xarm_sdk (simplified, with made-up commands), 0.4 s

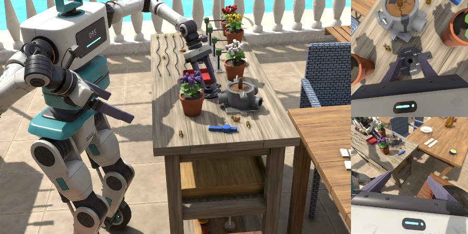R 456 -401 343, 39 64 -66, 81 -58 -9, 128. L 475 369 51, 39 -17 -90, -41 -91 -1, 62. Base. Camera 1027 -1329 932, -34 79 -51, 93 36 -5
right.set_servo_cartesian([456.4, -401.2, 342.6, -172.3, -48.2, 48.7])
right.set_gripper_position(850)
left.set_servo_cartesian([475.1, 369.0, 51.4, -179.5, -25.2, -24.3])
left.set_gripper_position(409)
base.move(0.0, 0.0, 0.0)

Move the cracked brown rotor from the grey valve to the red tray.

right.set_servo_cartesian([456.7, -401.2, 342.5, -172.2, -48.2, 48.7])
left.set_servo_cartesian([536.5, 342.9, 122.5, -179.6, -25.0, -12.9])
left.set_gripper_position(274)
base.move(0.1, 0.0, 0.0)
